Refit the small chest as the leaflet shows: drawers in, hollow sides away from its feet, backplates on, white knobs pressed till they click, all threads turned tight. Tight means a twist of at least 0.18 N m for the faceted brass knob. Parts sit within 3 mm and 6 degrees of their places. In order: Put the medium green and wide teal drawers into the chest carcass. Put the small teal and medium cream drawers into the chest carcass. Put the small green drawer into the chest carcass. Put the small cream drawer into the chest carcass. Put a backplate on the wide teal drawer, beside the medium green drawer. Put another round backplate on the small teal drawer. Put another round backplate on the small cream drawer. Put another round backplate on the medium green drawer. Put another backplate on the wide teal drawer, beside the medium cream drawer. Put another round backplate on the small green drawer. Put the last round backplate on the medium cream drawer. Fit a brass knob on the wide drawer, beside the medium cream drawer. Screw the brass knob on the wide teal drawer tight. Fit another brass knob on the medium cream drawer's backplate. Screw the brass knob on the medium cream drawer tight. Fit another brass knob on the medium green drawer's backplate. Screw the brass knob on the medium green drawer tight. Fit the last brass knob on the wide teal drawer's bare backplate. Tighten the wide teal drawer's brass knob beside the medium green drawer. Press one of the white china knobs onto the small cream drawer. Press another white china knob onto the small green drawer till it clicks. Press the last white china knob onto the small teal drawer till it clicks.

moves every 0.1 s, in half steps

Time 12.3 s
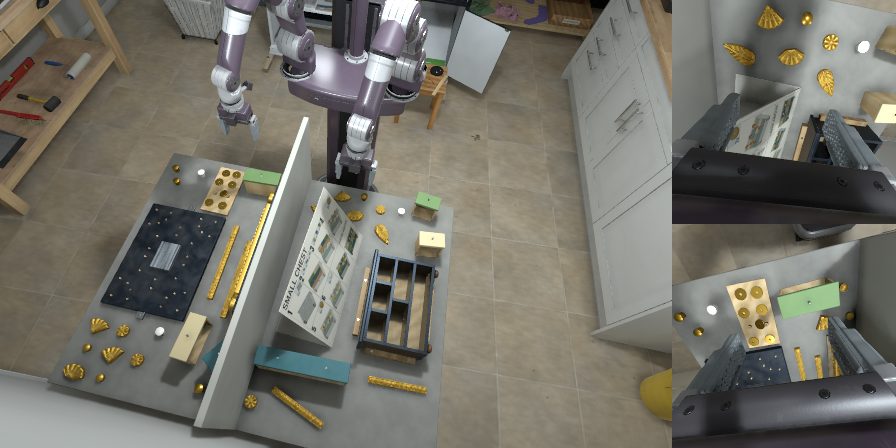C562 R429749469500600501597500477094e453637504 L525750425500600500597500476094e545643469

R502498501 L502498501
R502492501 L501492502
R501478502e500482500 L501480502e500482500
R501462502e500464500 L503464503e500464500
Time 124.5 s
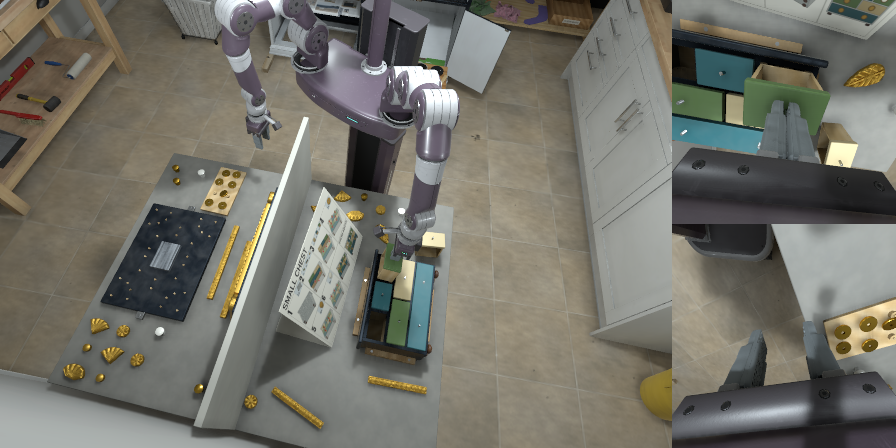C562 R440784491500600500461500408043e439656491 L556771367489599497521505598005e561652402

L491514502503500487500
L484514500504500483500
L483512498504500483500
hold
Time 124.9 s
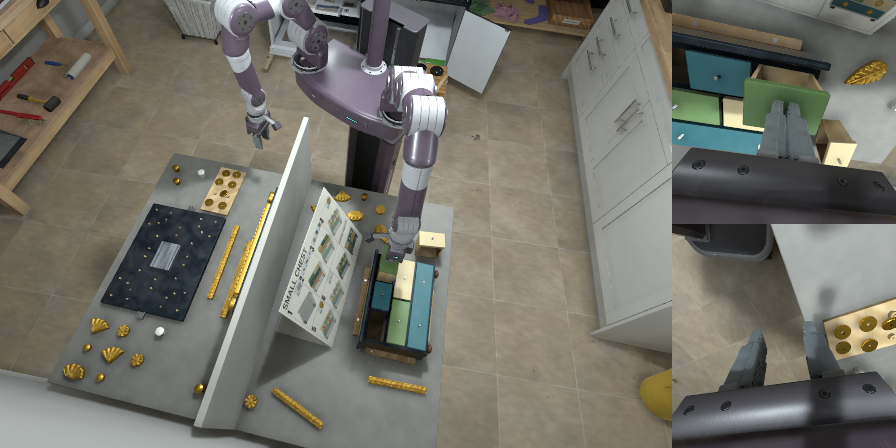C562 R440784491500600500461500408043e439656491 L553774366500600500521500598005e555655400

L497500503
hold
hold
hold
hold
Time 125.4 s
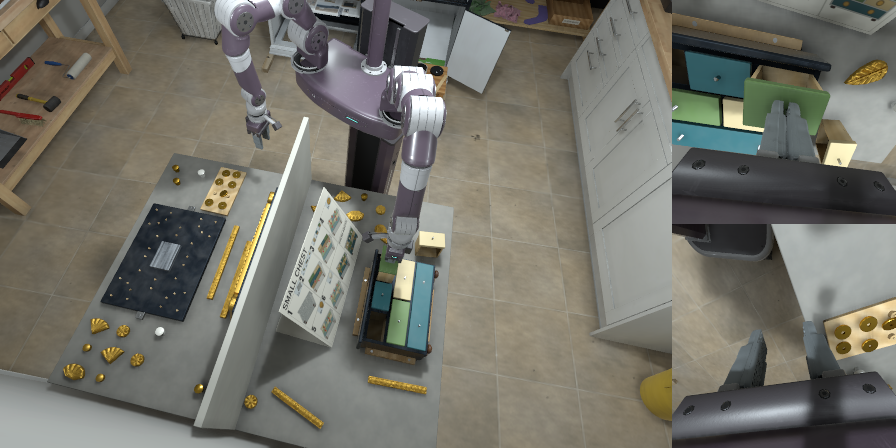C562 R440784491500600500461500408043e439656491 L553774366500600500521500598005e554655400

L500524503500500497500
L500552503
L500568503
L500566503
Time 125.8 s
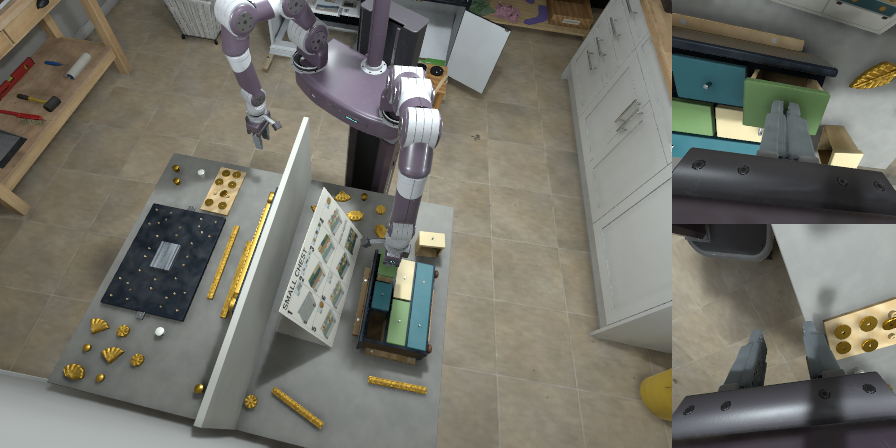C562 R440784491500600500461500408043e439656491 L553783366501600500521499598005e554663396

L500552503
L501532504
L501514504
hold
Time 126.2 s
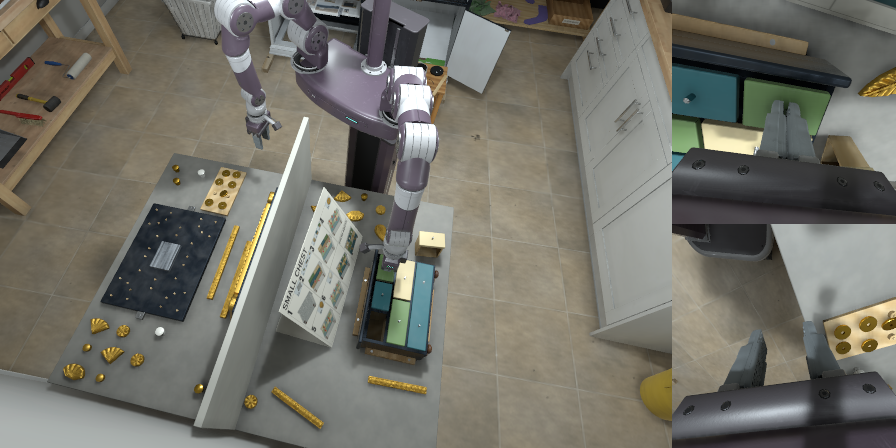C562 R440784491500600500461500408043e439656491 L553791366501600500521500598005e554670394

hold
hold
L500498503500500500525
hold
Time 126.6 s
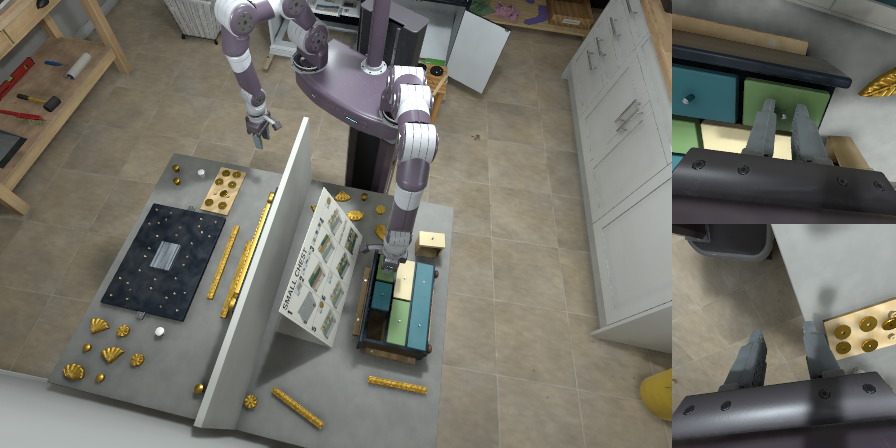C562 R440784491500600500461500408043e439656491 L553792366501600500521500598030e554670394

hold
hold
L504486505500496500500
L510464510500488500500
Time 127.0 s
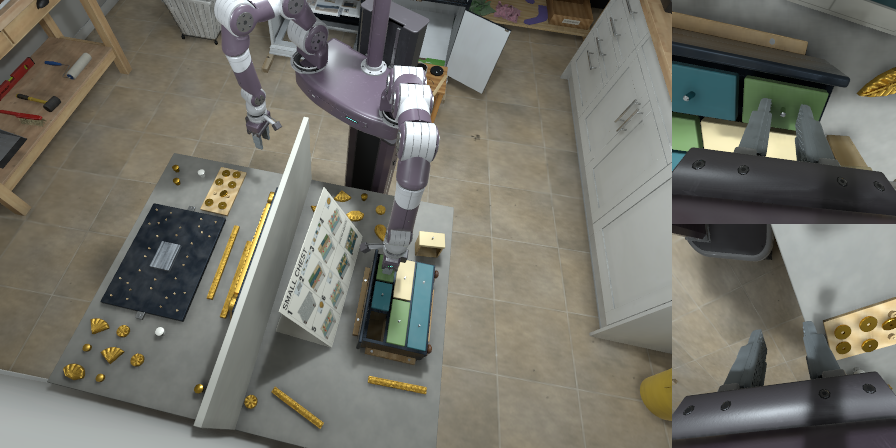C562 R440784491500600500461500408043e439656491 L554790367501600500519500598030e554669394

L527448520500472500500
L546444534500452500500
L562452547500434500500
L570466554500422500500
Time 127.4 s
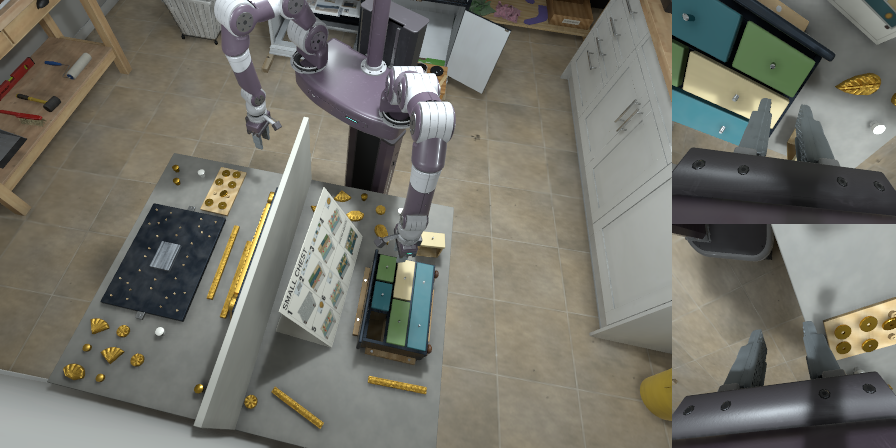C562 R440784491500600500461500408043e439656491 L564780374501600500481500598030e560658399

L571480555500418500500
L571490555500418500500
L571500555502416499500
L570506554502416499500
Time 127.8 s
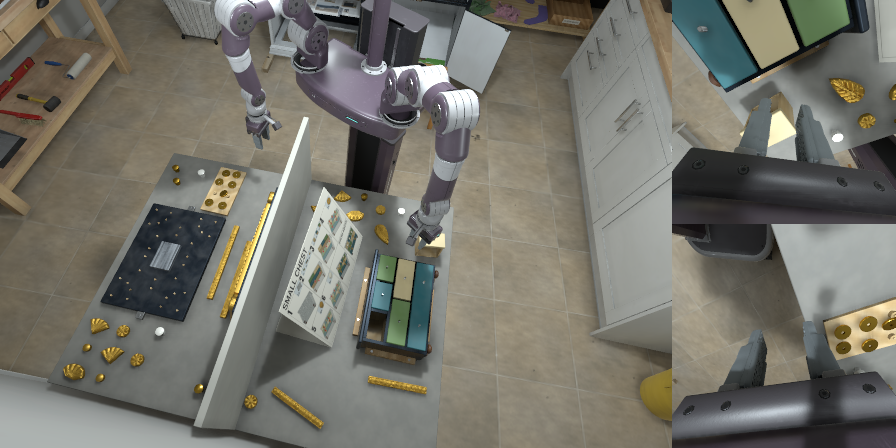C562 R440784491500600500461500408043e439656491 L577778384500600500435500576030e572654403

L570514551500416500500
L569520546500418500500
L563528541500426500500
L550536529500442500500
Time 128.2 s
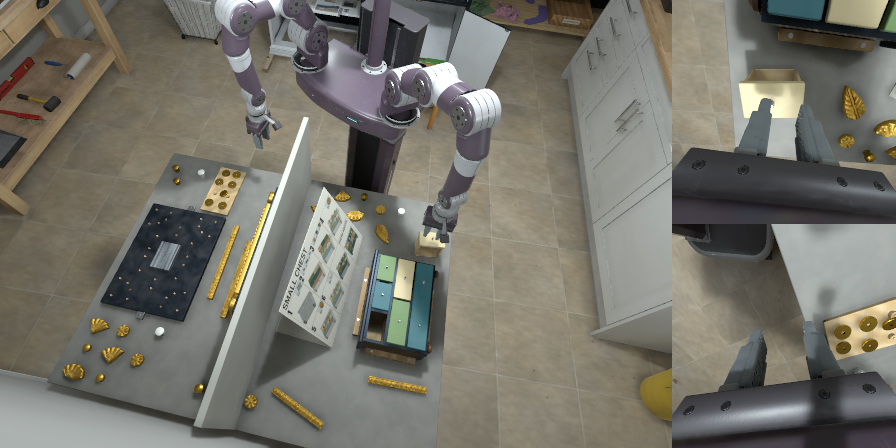C562 R440784491500600500461500408043e439656491 L592783394499600500403499522030e585657406

L532532517500462500500
L513516510
L502502506500496497500
hold
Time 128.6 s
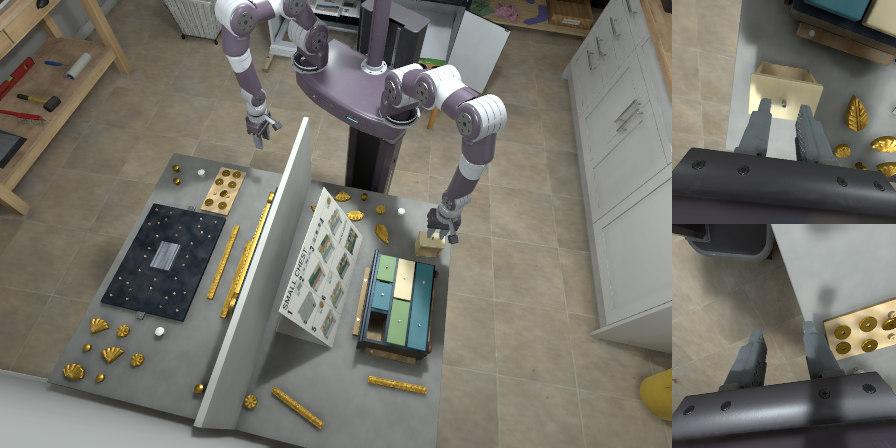C562 R440784491500600500461500408043e439656491 L595787395500600500401500511030e589661406

hold
L500498503500500500500
L500508503500500500492
L500524503
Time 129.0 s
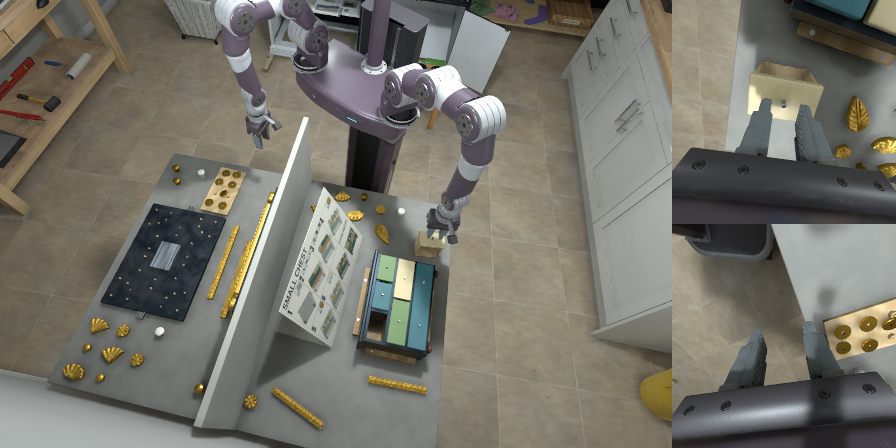C562 R440784491500600500461500408043e439656491 L595788395500600501401500511022e589661405

L500532503
L500532503
L500522503500500497500
Le492512509
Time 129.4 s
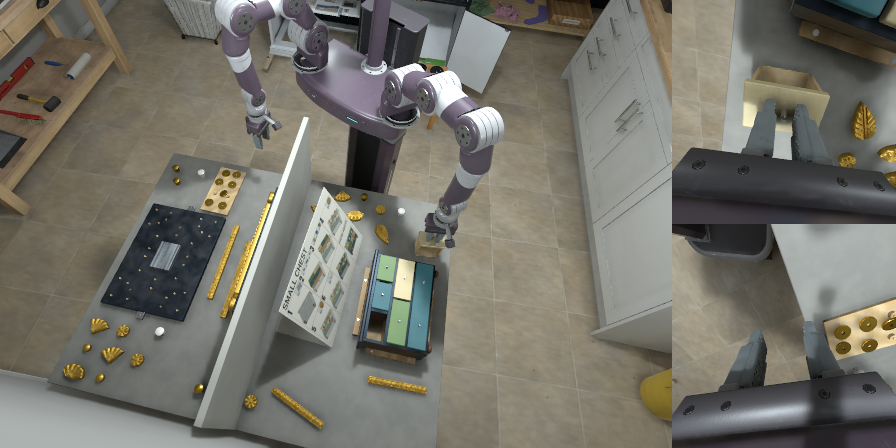C562 R440784491500600500461500408043e439656491 L595794395500600501401500511022e590667403

Le492504512
Le490502513
Le490502513
Le490502513
L500498503500500500500
hold
L500498503500500500478
hold
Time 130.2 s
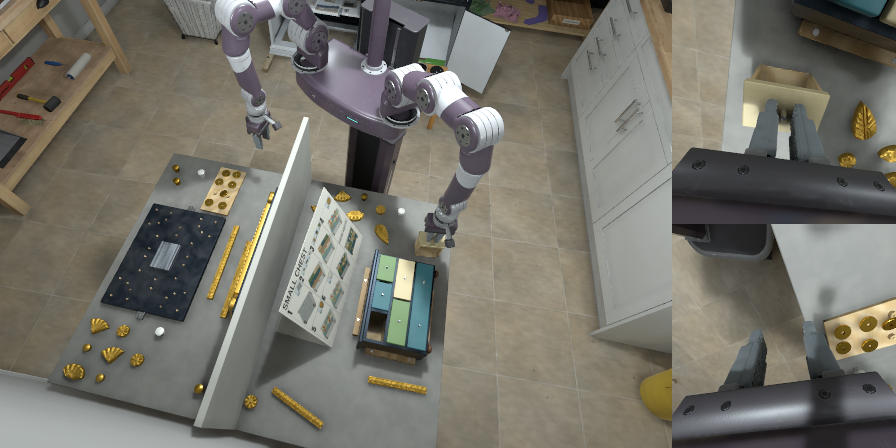C562 R440784491500600500461500408043e439656491 L595794395500600501401500511005e590667403

hold
hold
R498500501 L504494502500502500500
R496500495 L519474498498518501500
R494500492 L538450492498536501500
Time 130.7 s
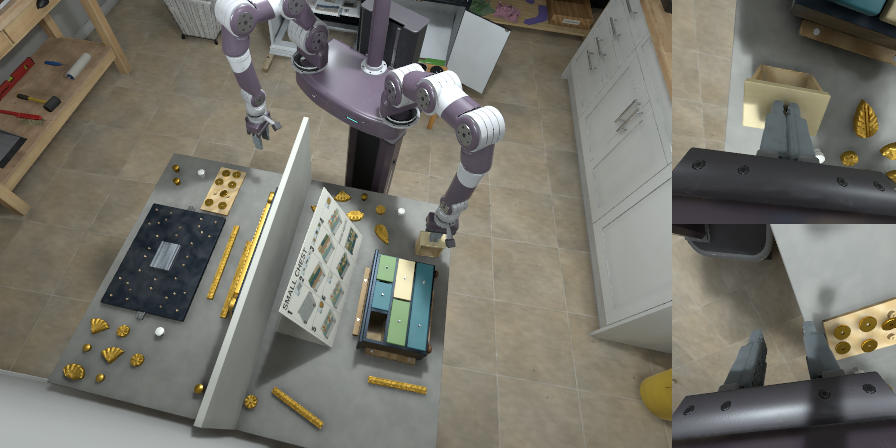C562 R440784490500600500461500408043e439656491 L596792395500600500401500516005e591666404

R496500495 L561434489498556501500
L576428489498570501500
R500498503 L579422495500568500500
L574414499502560499500
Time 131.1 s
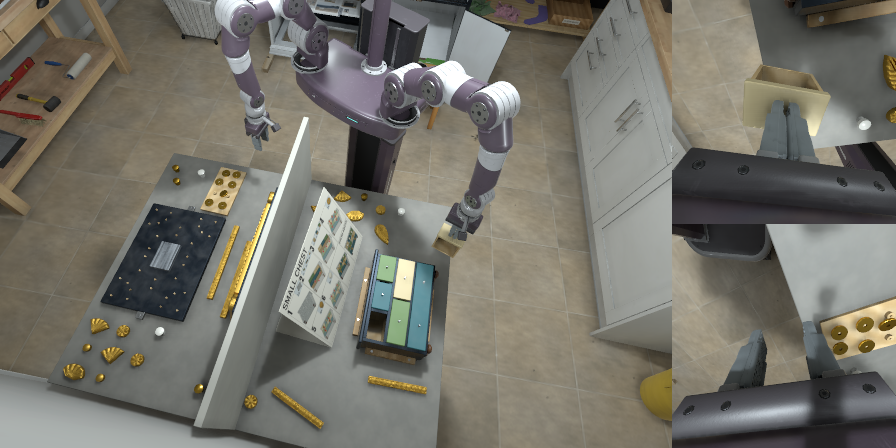C562 R439784489500600500461500408043e440657490 L611778392499600500418499557005e597655412

L568410498502552499500
L564410496500546500500
L562420493500540500500
L555436491500532500500
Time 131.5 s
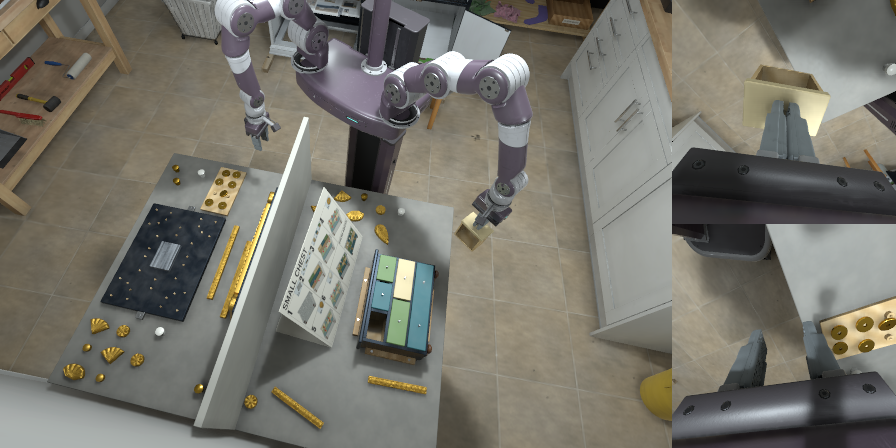C562 R439784489500600500461500408043e439656490 L624760392499600500441499581005e599645421

L533464493500520500500
L512486498
hold
hold
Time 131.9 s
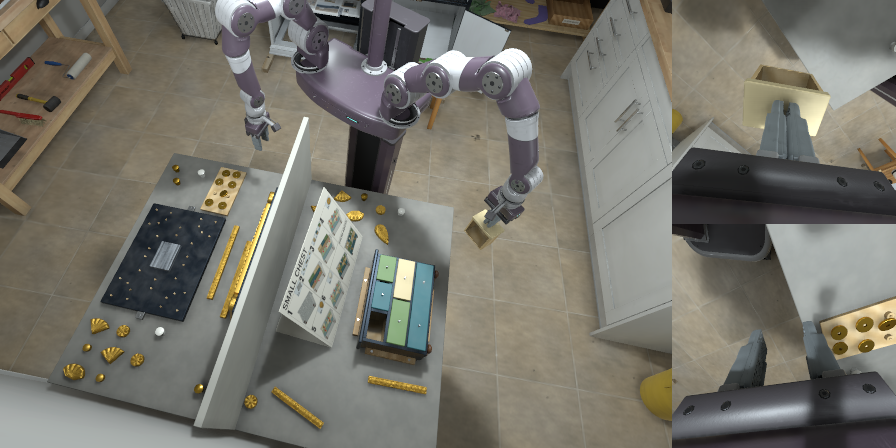C562 R439784489500600500461500408043e440656490 L629756390499600501449499586005e600644423

hold
hold
R498500501
R497500503
hold
